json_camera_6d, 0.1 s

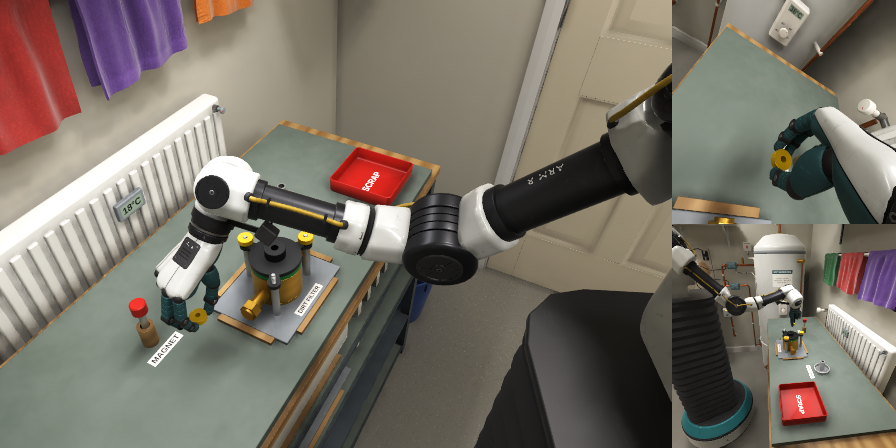R -215 144 802, -1 75 67, -65 50 -57, 19, tips 14 30 124, 23 64 125, 7 65 125, -10 43 56, -22 42 51. Base. Camera 756, 2 -74 -67
{"arm": {"position": [-0.215, 0.144, 0.802], "rotation": [0.758, 0.439, -0.482, -0.652, 0.502, -0.569], "gripper": 0.019, "thumb": [0.014, 0.030, 0.124], "index": [0.023, 0.064, 0.125], "middle": [0.007, 0.065, 0.125], "ring": [-0.010, 0.043, 0.056], "little": [-0.022, 0.042, 0.051]}, "base": [0.000, 0.000, 0.000]}

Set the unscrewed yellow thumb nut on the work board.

{"arm": {"position": [-0.232, 0.182, 0.825], "rotation": [0.723, 0.476, -0.501, -0.691, 0.482, -0.539], "gripper": 0.004, "thumb": [0.016, 0.050, 0.117], "index": [0.022, 0.057, 0.123], "middle": [0.006, 0.054, 0.120], "ring": [-0.011, 0.043, 0.055], "little": [-0.021, 0.042, 0.051]}, "base": [0.000, 0.000, 0.000]}
